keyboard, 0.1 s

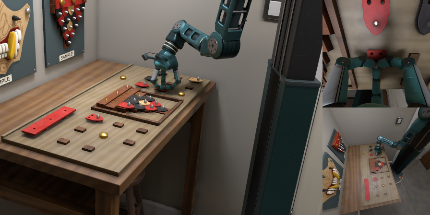R 52 576 1536, 1 100 0, 80 0 60, 10, tips 0 -13 136, 11 7 136, -11 6 136. Base. Camera 601, 3 39 92, 100 -7 0

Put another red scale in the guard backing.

> x10 thumb 0 3 -2 index -4 -2 -3 middle 3 -2 -3
